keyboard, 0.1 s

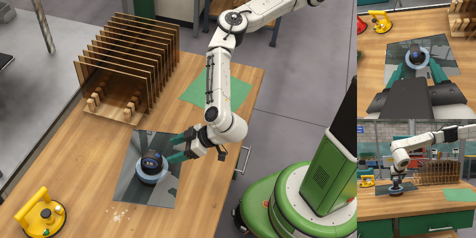R -17 955 710, -76 64 10, 13 0 99, 66. Camera 1105, 0 75 66, 100 0 0

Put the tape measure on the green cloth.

> a5 f4
